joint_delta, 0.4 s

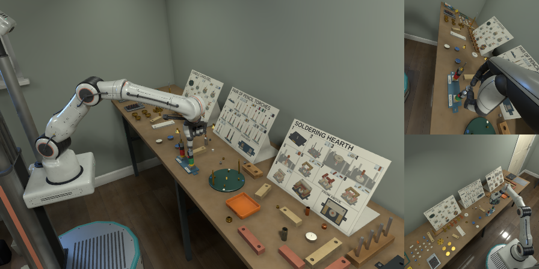R joints 25 40 66 6 101 -133, 670 -141 144, -6 4 -100, 35 94 2, 6, tips 24 46 155, 25 84 157, 9 64 89, -15 60 80, -31 59 73. Torso joints 457. Base. Camera 410 -1286 827, 24 85 -48, 95 -30 -7

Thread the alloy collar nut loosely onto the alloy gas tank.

R501499504502495498494t501509497i502491495m500499500r500501500l501499501 B500500500
